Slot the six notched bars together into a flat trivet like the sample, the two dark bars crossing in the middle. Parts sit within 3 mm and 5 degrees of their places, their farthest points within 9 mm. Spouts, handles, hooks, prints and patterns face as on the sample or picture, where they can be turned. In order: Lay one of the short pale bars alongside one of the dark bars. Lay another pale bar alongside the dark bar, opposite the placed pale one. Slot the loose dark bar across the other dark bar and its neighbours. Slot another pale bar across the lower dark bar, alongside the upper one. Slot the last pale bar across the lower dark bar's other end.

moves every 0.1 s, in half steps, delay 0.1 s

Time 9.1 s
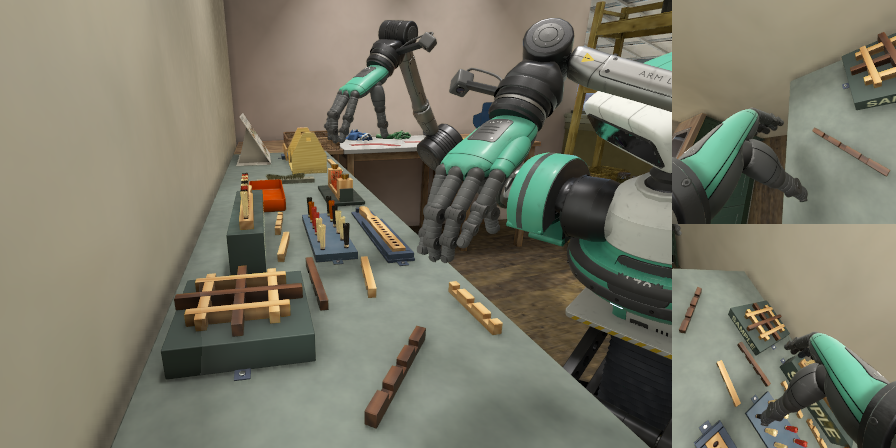C518 R513524461500600499418500442096t515488623i521606624m504606625r487607622l472604602e568539517 L536542361500600500581500558096t515512623i521394624m504394625r487393622l472396602e621523328

hold
R502492502 L502492502e494506500
R504476502e510476506 L504474504e486512502
R506458504498500502500e516454510 L506456504498500502500e484504508
R506446504e522438512 L506444504e486496514
R506440502e524426510 L504440504e486490522
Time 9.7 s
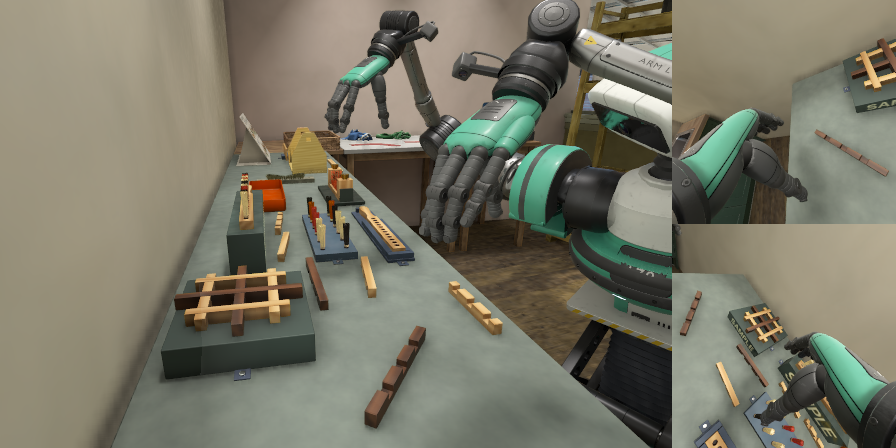C518 R513518461500600498418499442096t515488623i521606624m504606625r487607622l472604602e570534518 L537535362499600500581501558096t515512623i521394624m504394625r487393622l472396602e619524329

R500450500e518432508 L500452500e490488520
R496458498e516438508 L496460498e494484520
R496462496e514444508 L496464498e495486520
R496468496500500500500e510450506 L496472498e495494520
R496482496502500498500e504466506 L496486498502500498500e492506516
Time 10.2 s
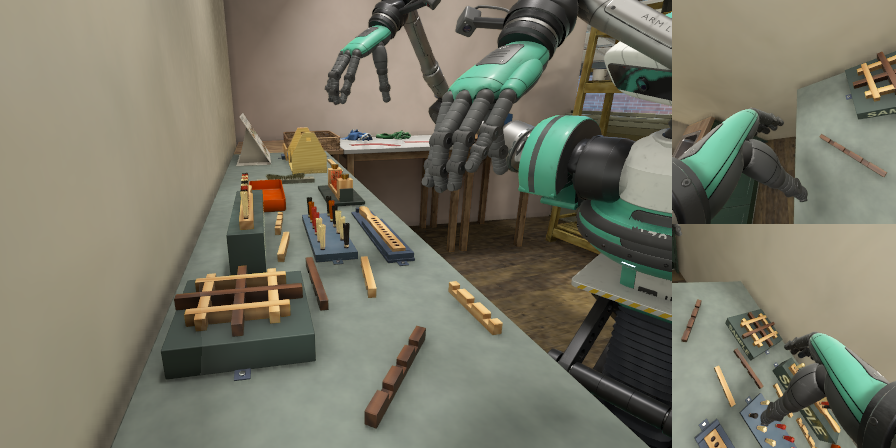C518 R513505461500600498418499442096t515488623i521606624m504606625r487607622l472604602e575516520 L537522362499600500581501558096t515512623i521394624m504394625r487393622l472396602e617520335

R496498498e500486504 L496500498e492516512
L498504498e494514506
hold
hold
hold
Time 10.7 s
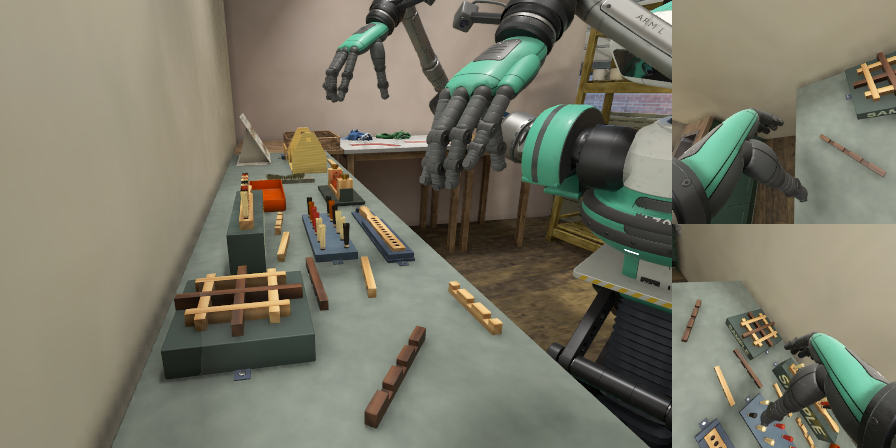C518 R512505461501600499418500442096t515488623i521606624m504606625r487607622l472604602e576511521 L536522361500600501581500558096t515512623i521394624m504394625r487393622l472396602e615522337

B500498496
B499491483
B498482465
B497473450
B496469442
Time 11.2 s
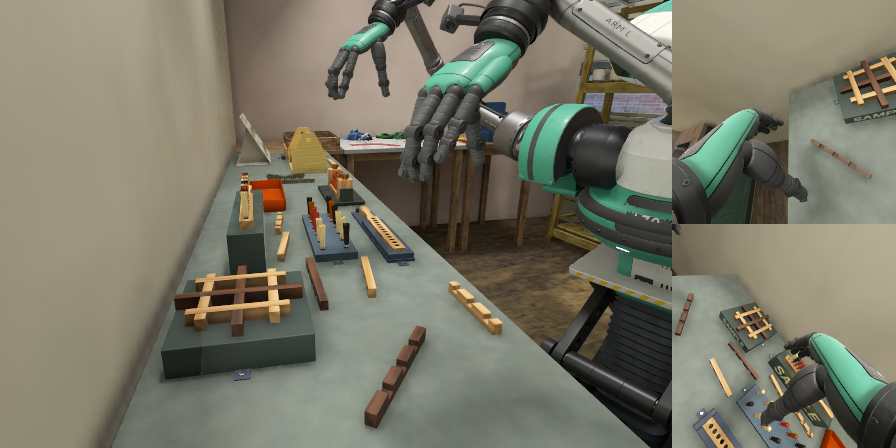C518 R513504479501600500414500450096t515488623i521606624m504606625r487607622l472604602e581511534 L528522377500600501586500551096t515512623i521394624m504394625r487393622l472396602e604522347

B496469443
B497475452
R506494491 B498484469
hold
hold
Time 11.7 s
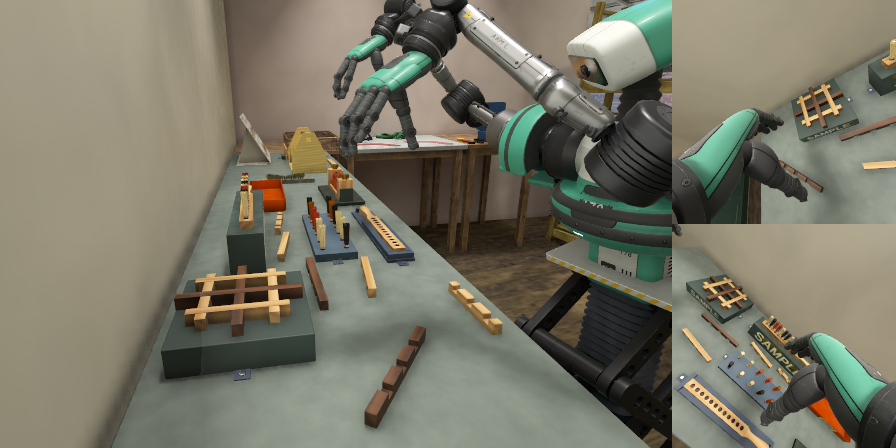C518 R517505511501600498407500463096t515488623i521606624m504606625r487607622l472604602e592511553 L517522409500600500593500538096t515512623i521394624m504394625r487393622l472396602e589521366

hold
hold
hold
hold
hold
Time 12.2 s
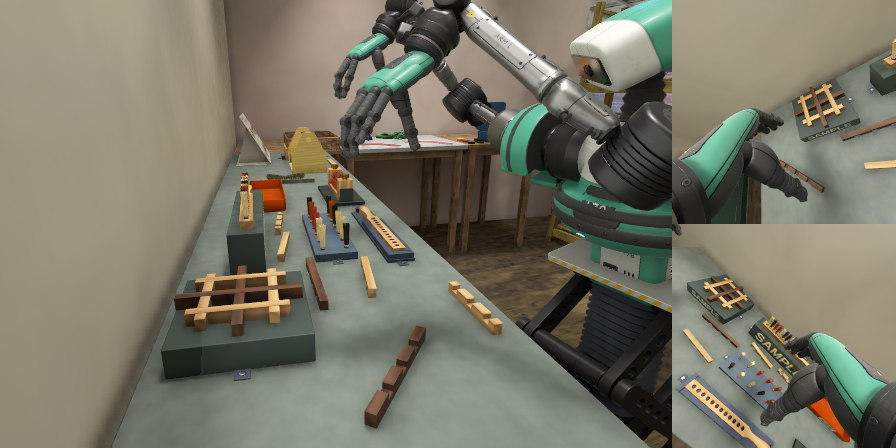C518 R517505510501600499407500462096t515488623i521606624m504606625r487607622l472604602e592511553 L517522407500600500592500538096t515512623i521394624m504394625r487393622l472396602e589522365

hold
hold
hold
Li501500500r500513502l500503502
Li502500500m501500500r500540494l502524507
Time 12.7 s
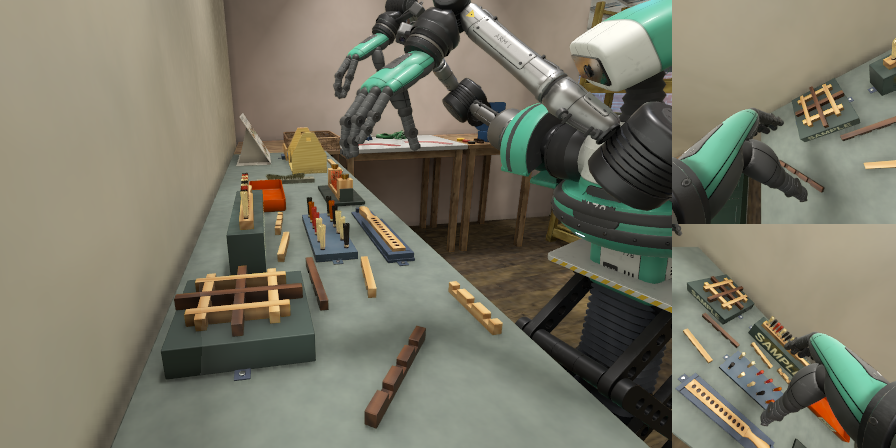C518 R517504509501600499407500462096t515488623i521606624m504606625r487607622l472604602e592511553 L517522407500600501592500538096t515512623i521394624m504394625r487393622l472396602e589522365

Lm502500500r502562468l506556494
Li502500500r503553450l507562466
Lr502526453l505540454
Lr501505473l502512463
Lr500500490l500500486
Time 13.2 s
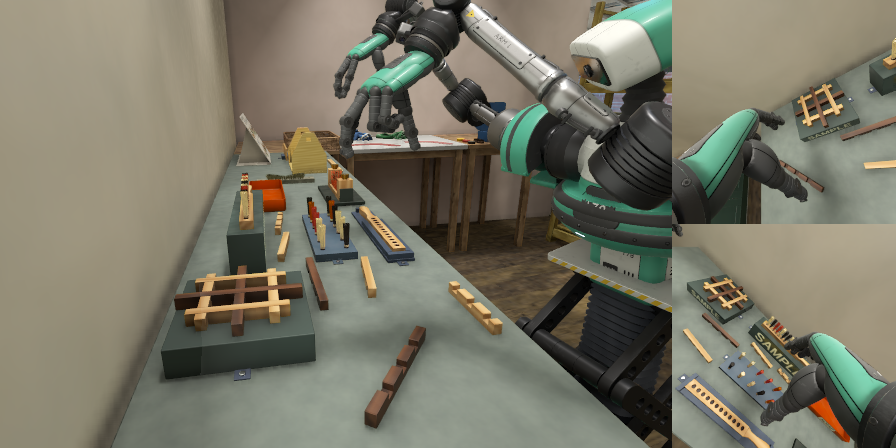C518 R517504509501600499407500462096t515488623i521606624m504606625r487607622l472604602e592511553 L517522407500600501592500538096t515512623i524395624m506394625r490460573l479462570e589522365

Lt500499500i500503501m500501500r500500496l500499494
L508508500t500494501i500510501m500507500
L519522501500502500500t500489501i500515501m500512500e507506473
L529538501t500485501i500512500m500512500e512506460
L538548502500504500500t500487500i500510499m500512500e521504447
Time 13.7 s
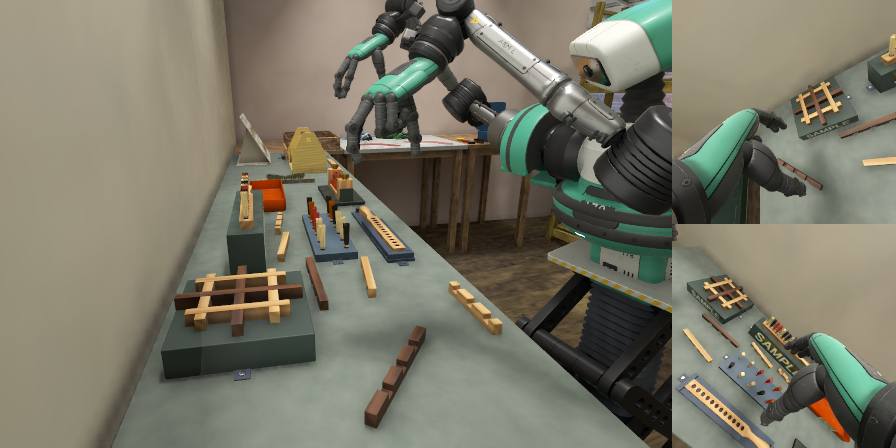C518 R517505509501600499407500462096t515488623i521606624m504606625r487607622l472604602e592511553 L520526407500600500593500537080t515502624i524409626m506404625r490460566l478461560e590523361

L546558502500506500500t500488500i500511500m500512500e522508444
L552566503502506499500t500487500i500512500m500512500e526506443
L554570502501506498500t500486500i500513500m500512500e531500444
L554568502501506498500t500488500i500512500m500512500e530502451
L555570504499508498500t500490500i500505500m500512500e524520458
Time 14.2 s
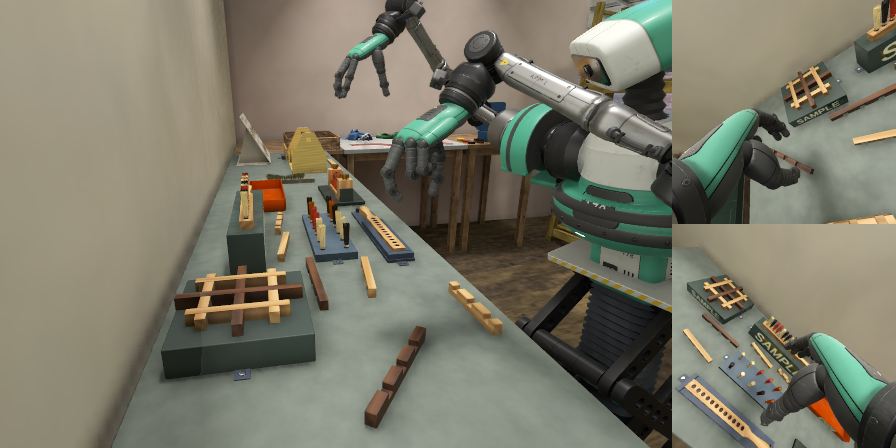C518 R517504509501600499407500462096t515488623i521606624m504606625r487607622l472604602e592511553 L532541408499600500594501533047t515484624i524424625m506420625r490460566l478461560e596524348

L555570504499508498500t500493500i500505500m500505500
L555570504499508498500t500498500m500505500
L555570504502508499500t500501500i500501500m500501500
L555570504502508499500t501491498i499505499m500507498r500500499l501500499
L555570504499508498500t500498500i500501500m501501500r501500500l501500500
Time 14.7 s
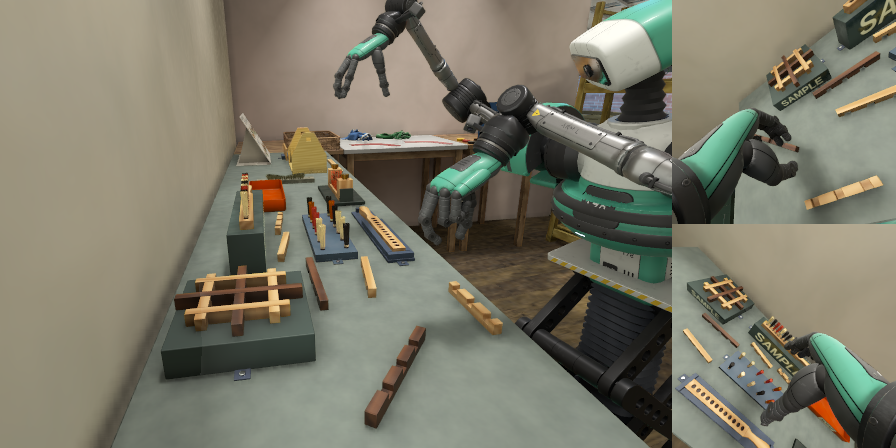C518 R517504509501600499407500462096t515488623i521606624m504606625r487607622l472604602e592511553 L546561409499600501597500526032t515477624i524430625m506430625r490460566l478461560e602532339

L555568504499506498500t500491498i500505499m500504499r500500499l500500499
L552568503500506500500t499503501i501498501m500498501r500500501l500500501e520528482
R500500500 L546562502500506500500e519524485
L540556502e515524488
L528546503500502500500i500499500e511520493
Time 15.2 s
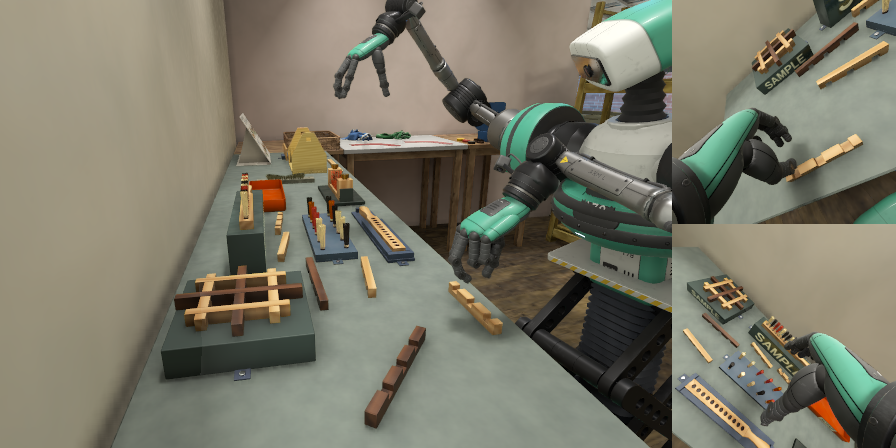C518 R517504509501600499407500462096t515488623i521606624m504606625r487607622l472604602e592511553 L560578410499600500598500521027t515474624i524431626m506432625r490460566l479461560e607541333

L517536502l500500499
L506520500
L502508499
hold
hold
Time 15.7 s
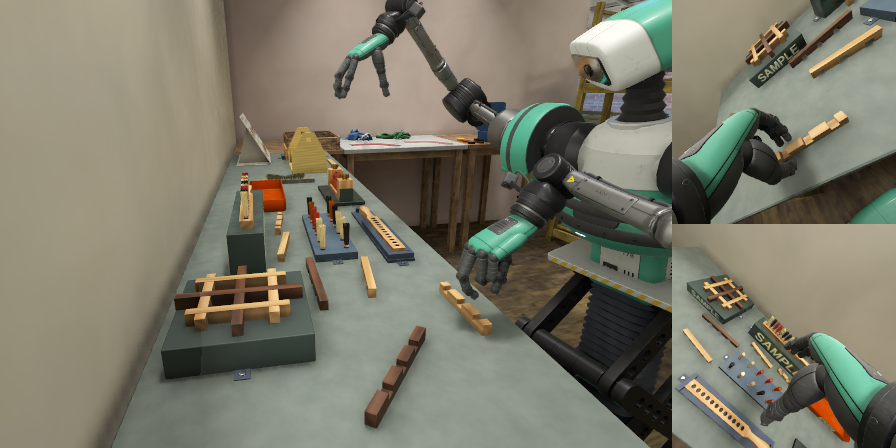C518 R517504509501600499407500462096t515488623i521606624m504606625r487607622l472604602e592511553 L563585410500600500598500520029t515475625i524431626m506431625r490460566l478461559e609544332

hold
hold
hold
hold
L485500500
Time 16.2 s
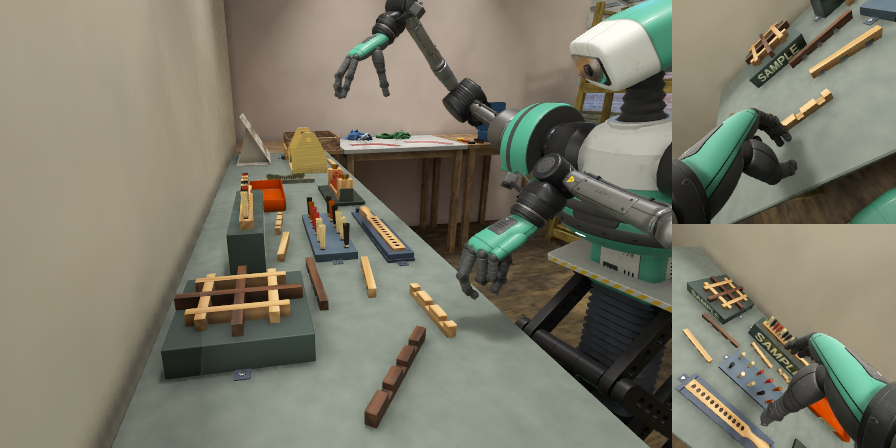C518 R517504509501600499407500462096t515488623i521606624m504606625r487607622l472604602e592511553 L563585410500600500598500520029t515475625i524431626m506431625r490460566l478461559e609544332

L470502498
L453504496
L440504493500498500500
L438504494
L443504495500498500500
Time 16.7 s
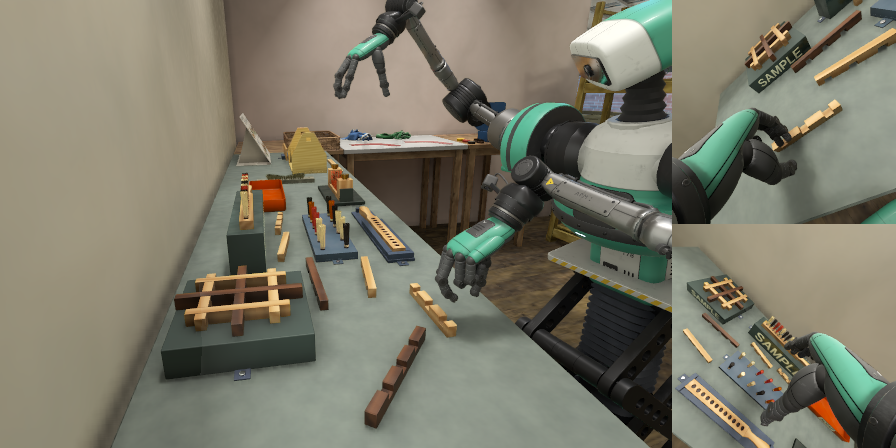C518 R517504509501600499407500462096t515488623i521606624m504606625r487607622l472604602e592511553 L550586409500600500598500521029t515475625i524431626m506431625r490460566l478461559e606545335

L455504495
L468502496e493494506
L485500498
L496498499
hold
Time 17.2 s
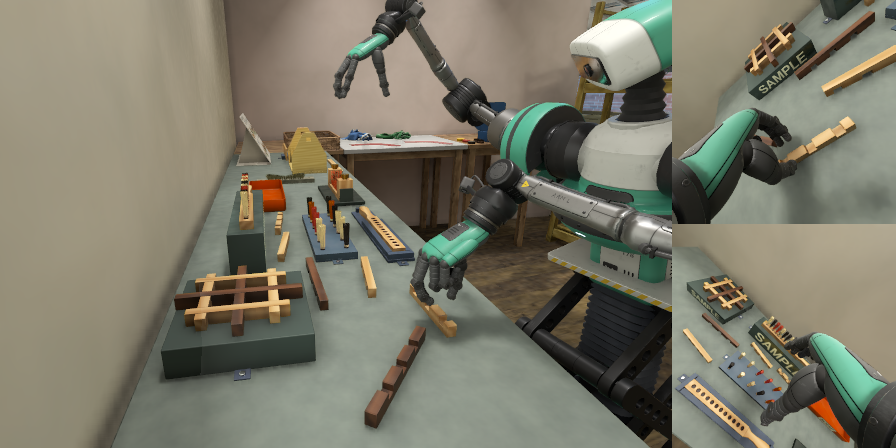C518 R517504509501600499407500462096t515488623i521606624m504606625r487607622l472604602e592511553 L543586408500600500598500521029t515475625i524431626m506431625r490460566l478461559e605544336

hold
L500506500
L501514502500498500500
L501518502
L501518502
L501522502
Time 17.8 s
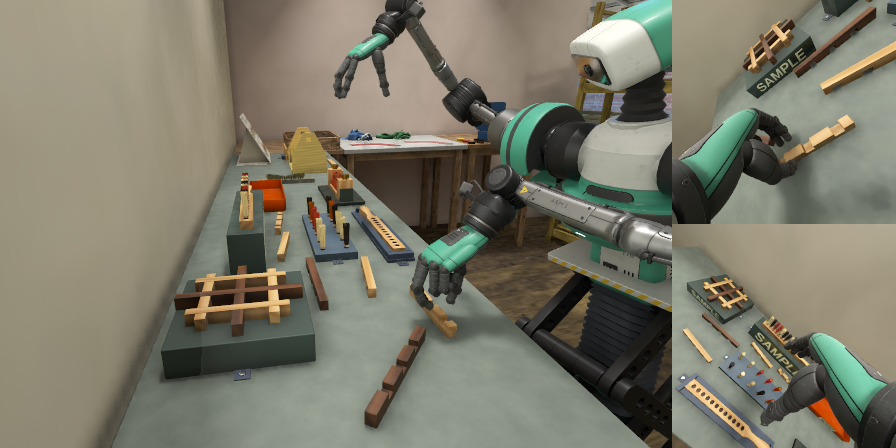C518 R517504509501600499407500462096t515488623i521606624m504606625r487607622l472604602e592511553 L543589408500600500597500522029t515475625i524431626m506431625r490460566l478461559e605545337

L501526502
L502524499
L502516499
L500510500
L500504500
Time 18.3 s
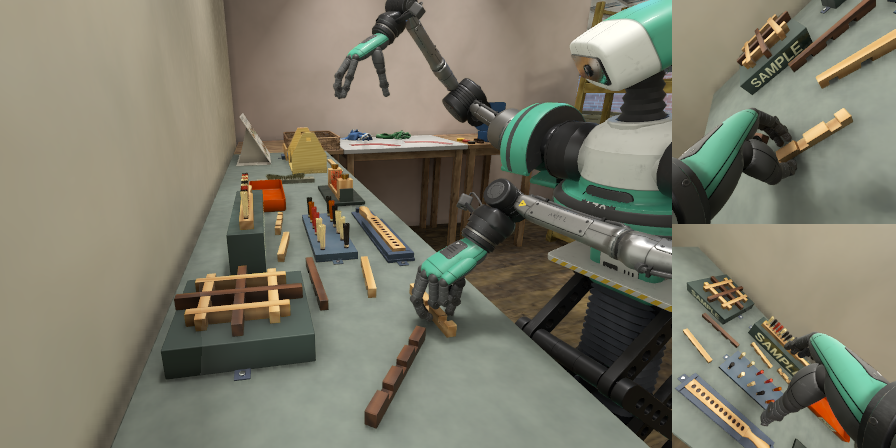C518 R517504509501600499407500462096t515488623i521606624m504606625r487607622l472604602e592511553 L543595409500600500597500522029t515475625i524431626m506431625r490460566l478461559e605548337

hold
Lt500497500i500503500m500503500
Lt500494500i500506500m500505500
hold
Lt500495500i500506500m500505500
Lt500496500i500506500m500505500
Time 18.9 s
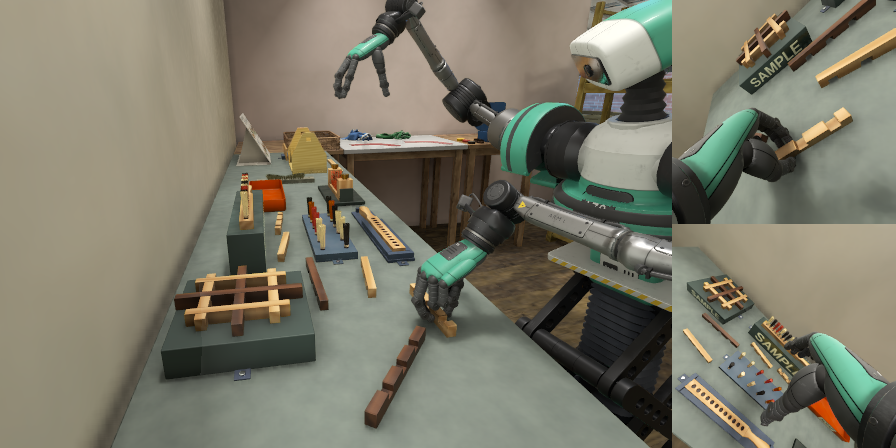C518 R517504509501600499407500462096t515488623i521606624m504606625r487607622l472604602e592511553 L543595409500600500597500522018t515469625i524437626m506436625r490460566l478461559e605549337

Lt500495500i500506500m500505500
Lt500497500i500502500m500505500
Lt500497499i499502499m500501499
Lt501492497i499505498m500503498r500500498l501500499
Lt501487496i498507498m500504498r500500497l501500497
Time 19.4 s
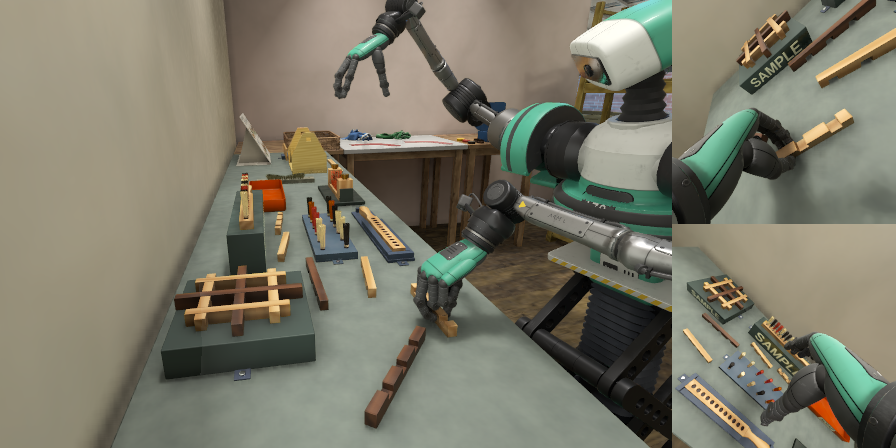C518 R517504509501600499407500462096t515488623i521606624m504606625r487607622l472604602e592511553 L543595409500600500597500522013t515468625i524440626m506440625r490460566l478461559e605549337

Lt502486496i499507498m500506498
Li499507498r500500497
Li499508497m500506497r500500497l501499497
hold
Lr500500497
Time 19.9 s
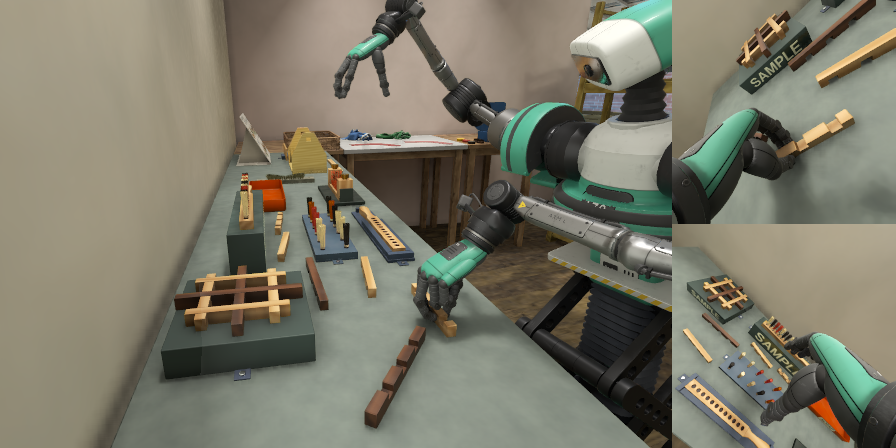C518 R517504509501600499407500462096t515488623i521606624m504606625r487607622l472604602e592511553 L543595409500600500597500522011t515467624i524441626m507440625r490460562l479461555e605549337

L500496500i498507498r500500497l500500498
L500478500
L499458496r500499497l500500498
L494444477501508502500e513470480
L487442452501516502500e533466460
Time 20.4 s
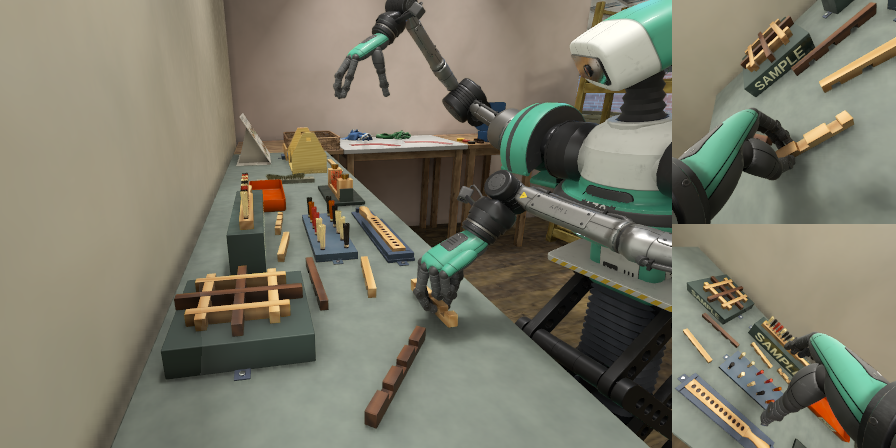C518 R517505509501600499407500462096t515488623i521606624m504606625r487607622l472604602e592511553 L542588407500600500598500520012t515467624i523441626m507440625r490459558l479460552e606545335

L481458429502526499500m499505498r499499499l500499499
L478478417502534499500
L475490415502538501500
L476496419502538501500r500499499l500499499
L477498423502538499500
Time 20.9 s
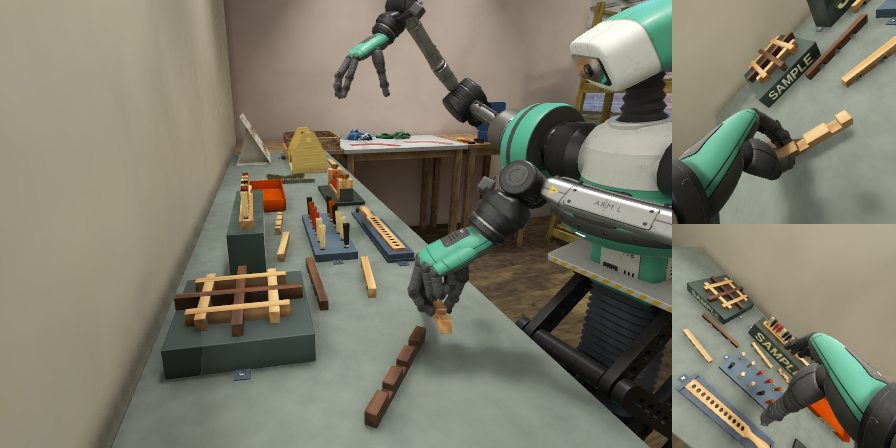C518 R517504509501600499407500462096t515488623i521606624m504606625r487607622l472604602e592511553 L537582387500600502600500491012t515467624i523441626m506440625r490458557l478459551e621542323

L477500423502538499500
L476502419502538499500
L477508415502538499500
L478518419501532502500
L481530430501524502500
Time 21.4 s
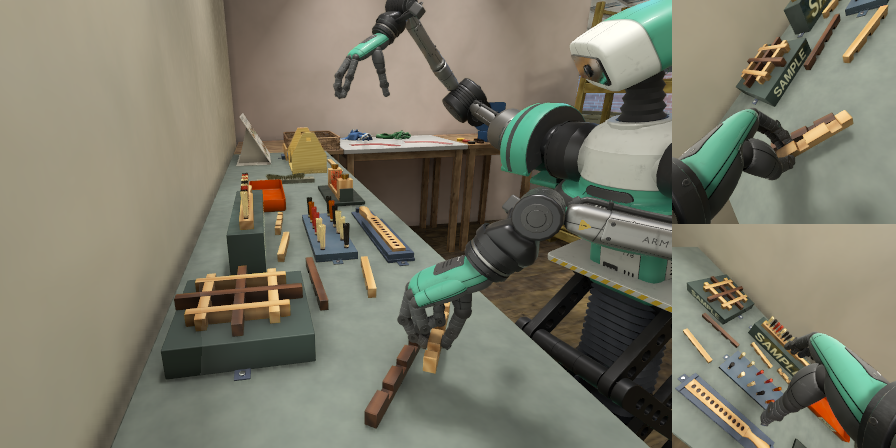C518 R517504509501600499407500462096t515488623i521606624m504606625r487607622l472604602e592511553 L531583368501600503592500461012t515467624i523441626m506440625r490458556l478458551e628543320

L489536459500514500500e502508499
L496536486t501486495r500499500
L500522500
hold
hold
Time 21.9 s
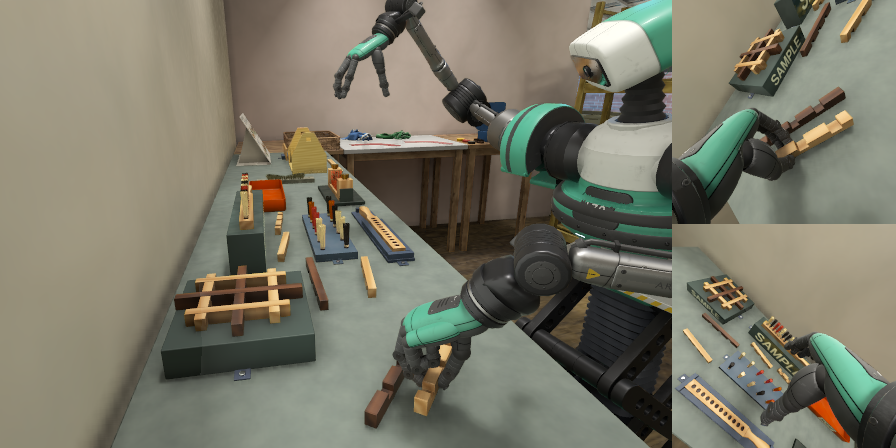C518 R517504509501600499407500462096t515488623i521606624m504606625r487607622l472604602e592511553 L529590360501600503588500453011t515467624i523441626m506440625r490457556l478458551e629546320

hold
L501508496504498501500
L502516493507498502500t501487496
L502518493
L501512498
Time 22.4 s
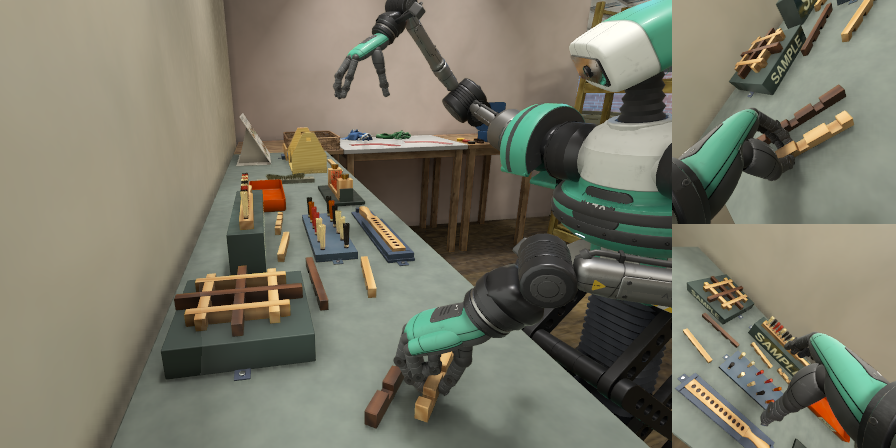C518 R517505509501600499407500462096t515488623i521606624m504606625r487607622l472604602e592511553 L530593360500600506589502454011t514467624i523441626m506440625r490457556l478458551e630547319

L501510502
L501508502
hold
L500502500
hold
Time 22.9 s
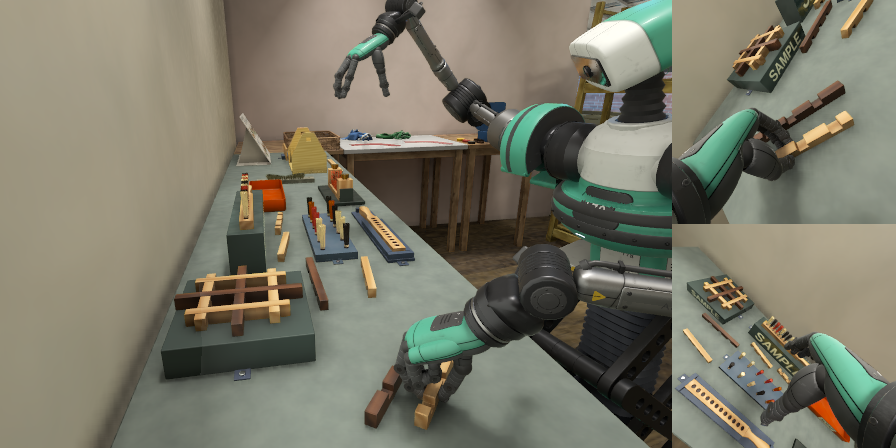C518 R517504509501600499407500462096t515488623i521606624m504606625r487607622l472604602e592511553 L530595360500600506589503454011t514467624i523441626m506440625r490457556l478458551e630548319

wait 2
Rr500499500
Ri501500500m501500500r500480501l501492504
Ri502500500m502500500r501448487l503463506
Rr502436457l507439486
Ri502500500r502456447l507444457
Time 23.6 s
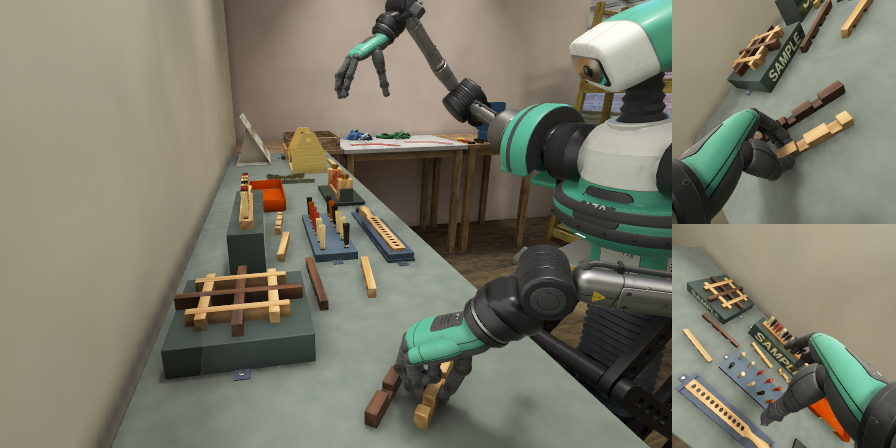C518 R517504509501600499407500462096t515488623i523605624m506606625r488556609l474568608e592511553 L530595360500600506589503454011t514467624i523441626m506440625r490457556l478458551e630548319

Rr502484459l505471452
Rr501498485l501495470
Rr500500498l500501492
R498502501t500502501i500494501m500497500r500500497l500501497 Lt501491498i500506498m500504499
R491510506t500508501i500489501m500492500 Lt500497499i500502499m500501499
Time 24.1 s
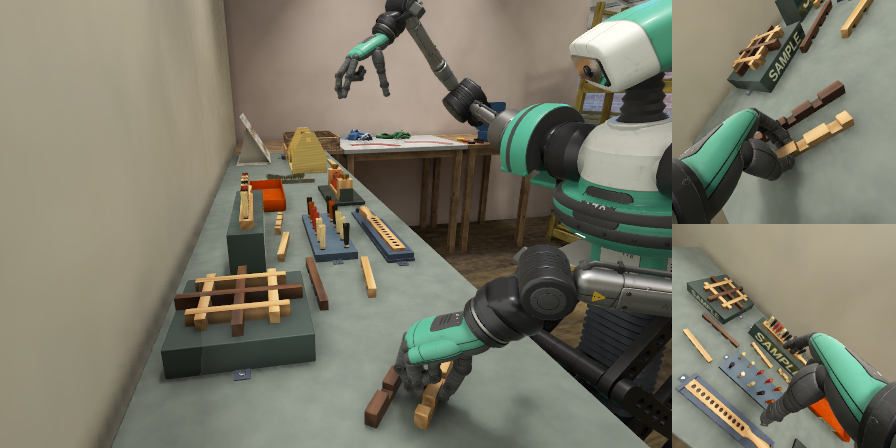C518 R517504509501600499407500462096t515488623i524605624m506606625r490540570l479539562e592511553 L530595360500600506589503454011t514467624i523441626m506440625r490457556l478458551e630548319

R483520513500502500500t500511501i500486501m500488500 Lt500501500i500499500m500499500
R476530519499504502500t500512501i500488500m500488500 Lt500501500i499498500
R469538523t500512500i500489500m500488500 L500498500t500501500i499498500m500498500
R464544526499504504500t500512500i500489500m500488500 Lt500502500i500497500m500497500
R460548529499506504500t500512500i500489500m500488500 L500494500t500506500i500493500m500494500r500501501l500501501
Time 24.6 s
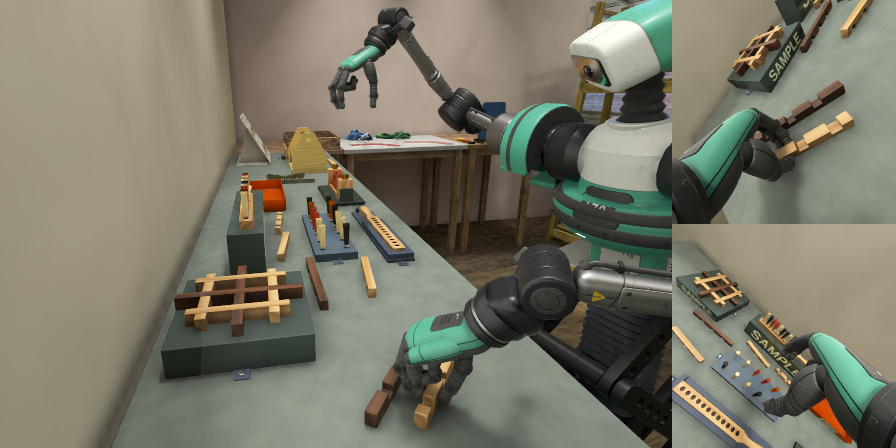C518 R510513514499600498406498465066t515505624i524584626m506588625r490540567l479539559e589520555 L530595360500600506589503454016t514469624i523438626m506438625r490457556l478458551e630548319

R458552530499506504500t500512500i500489500m501488500 L500480500t501505500r500500503l501503503
R455556533499506504500t500511500i500488500m501488500 L501464498r500501504l500501504
R454556535499506504500t500510500i500489500m500488500 L509448487500498500500r500500505l500501503
R453556533500508506500t500510500i500494500m500493500 L518438474500494500500r500502505l500500506
R455556533500508506500t500508500i500497500m500495500 L528438457498488501500r500500504
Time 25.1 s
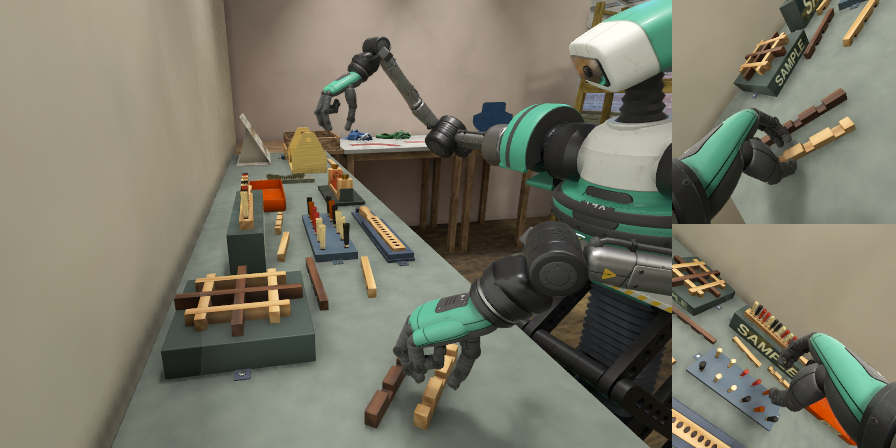C518 R499526522495600497405495470035t515520625i524569626m506571625r490540567l479539559e581536553 L531586358500600506589503455027t515474624i523432626m506433625r490458561l478460554e631546319

R457556532500508506500t500503500m500497500 L540448442498484499500r500500502
R455556535500508506500t500502499i500497499 L546456432496480499500r500500502e557476483
R455556533500508506500t501510497i499494498m500494498r500500498l500500499 L547464429496478499500e560474484
R455556533500508506500t500503499i500498499m500498499r500500499l501500500 L547466429496478499500l501500501
R455558533500508506500t500508499i499497500m500496499r500500498l500500499 L548470431496478499500r500501501
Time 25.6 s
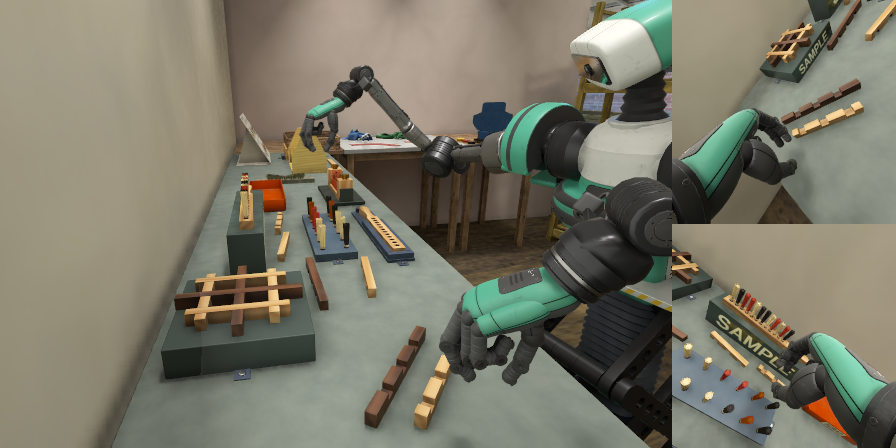C518 R487542531490599496403489477020t516530623i523564624m506565625r490540566l478539559e577550548 L542574342499600503596502471027t515474624i523432626m506433625r490459565l478461559e644540314

R453554533500508506500t499496502i500504501m500502501r500500501l500500501 L543470437496480499500
R453556533500510506500 L537474445498484499500
R453556533502510506500m500503501e501512496 L528480457499490498500
R455558533500508506500 L519488470499494498500
R453556533500508506500t500499500 L510494485
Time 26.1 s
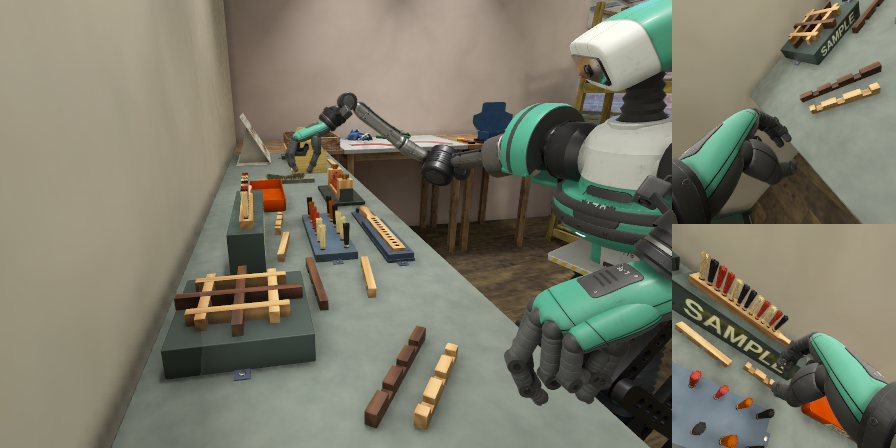C518 R473559541484599497402484485024t515528625i523567625m506567625r490540566l478539560e577557546 L552568327500600500599500485027t515474624i523432626m506433625r490460566l479461560e657536313

R453558533500506506500
R453556533500506506500
R454556531500506506500
R458552530501506504500
R464548526501506504500
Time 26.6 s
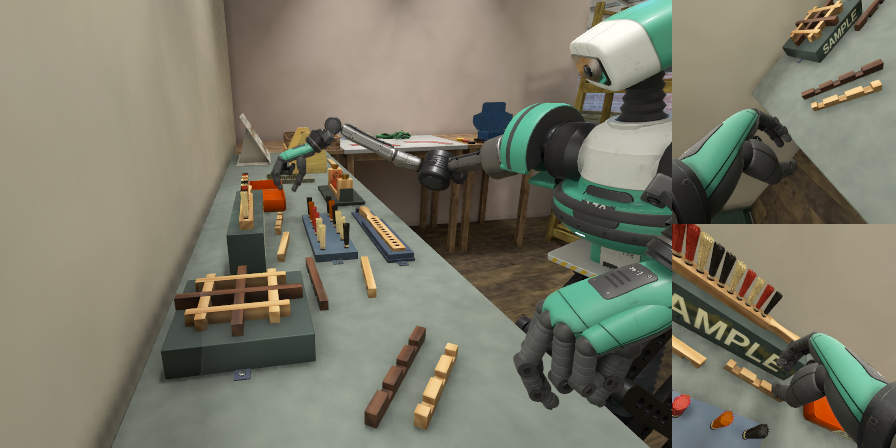C518 R462573548480598498403480490025t515527625i523567625m506567625r490540566l478539560e574559543 L552567326500600500599500485027t515474624i523432626m506433625r490460566l479461560e658536313

R470542520
R477540516501504504500
R484532510
R491526506
R497514503
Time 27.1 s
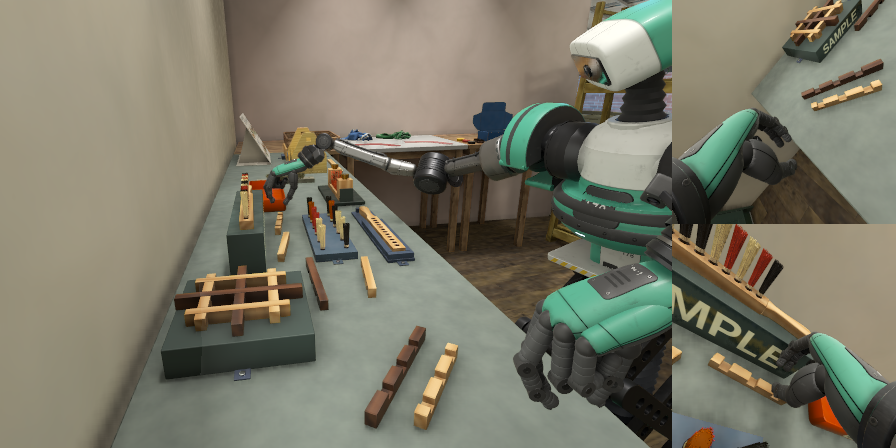C518 R456584553478598499403478493025t515527625i523567625m506567625r490540566l478539560e569561538 L552567326500600500599500485027t515474624i523432626m506433625r490460566l479461560e658536313

hold
hold
hold
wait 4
R501514502498500501500
R499530504
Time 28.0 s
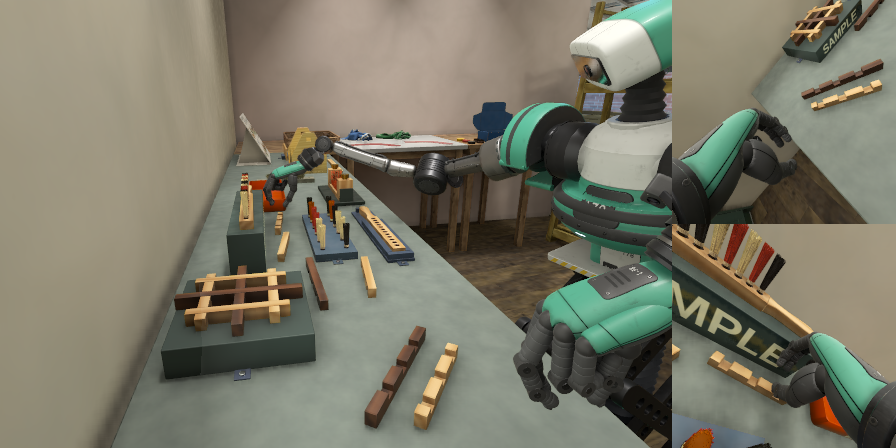C518 R456586553478597499403478493025t515527625i523567625m506567625r490540566l478539560e569561538 L552567326500600500599500485027t515474624i523432626m506433625r490460566l479461560e658536313

R499538504498502501500
R499536504 L500498500
R501536502
R501530502
R500524500
